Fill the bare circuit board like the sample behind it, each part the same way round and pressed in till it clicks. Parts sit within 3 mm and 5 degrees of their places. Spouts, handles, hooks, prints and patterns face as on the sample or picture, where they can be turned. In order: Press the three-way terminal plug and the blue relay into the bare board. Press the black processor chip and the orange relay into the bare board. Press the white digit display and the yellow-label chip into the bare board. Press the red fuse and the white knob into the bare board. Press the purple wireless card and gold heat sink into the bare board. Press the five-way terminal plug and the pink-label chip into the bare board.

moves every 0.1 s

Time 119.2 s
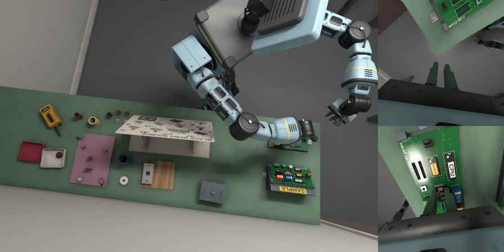C577 R624819307501600500488500401019e551742305 L672799331500600499438500579015e676736408

R497523500
R497523500
hold
hold
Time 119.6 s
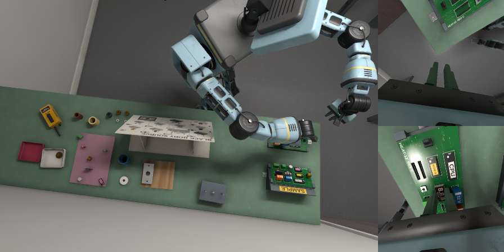C577 R624819307500600500488500401019e552742305 L671799331500600499438500579015e676736408

hold
R498514500
R499507500500500501500
R500502500500500500500
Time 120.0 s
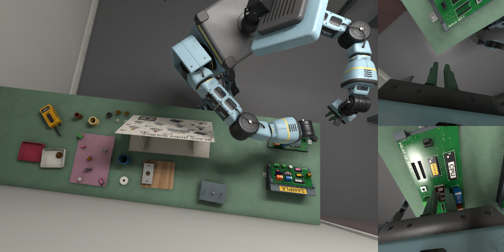C577 R624819307500600500488500401019e551742305 L672799331500600500438500579015e676737408

R500498500
Re501494501
R500497500
hold
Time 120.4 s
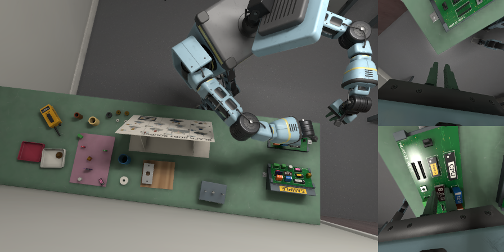C577 R624819307500600500488500401019e551741305 L672799330500600499438500579015e676736408

hold
R500500500
hold
hold
hold
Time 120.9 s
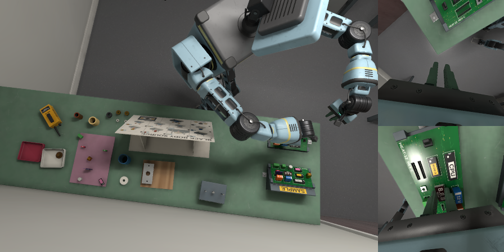C577 R624819307500600500488500401019e551741305 L672799330500600499438500579015e676736408

hold
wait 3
R500500500500500500510
R500500500500500500506
hold
